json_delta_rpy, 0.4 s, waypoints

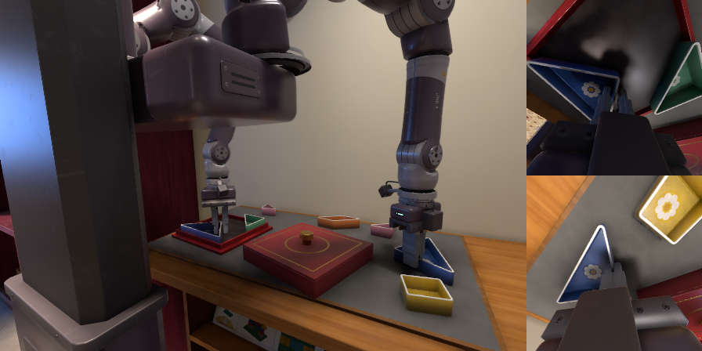R 312 -384 31, 0 0 -100, -85 53 0, 3. L 250 102 39, 0 0 -100, 63 -78 -1, 16. Base. Camera -289 -400 300, 83 53 -15, 54 -84 -4

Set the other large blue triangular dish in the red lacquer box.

{"right": {"position": {"x": -0.9, "y": 1.3, "z": 15.1}, "rotation": {"roll": -0.1, "pitch": 0.0, "yaw": 0.2}, "grip": 0.00}, "left": {"position": {"x": 0.1, "y": -0.7, "z": 16.7}, "rotation": {"roll": 0.1, "pitch": 0.0, "yaw": 0.0}}, "base": {"forward": -0.1, "left": -0.1, "turn_left": 0.0}}
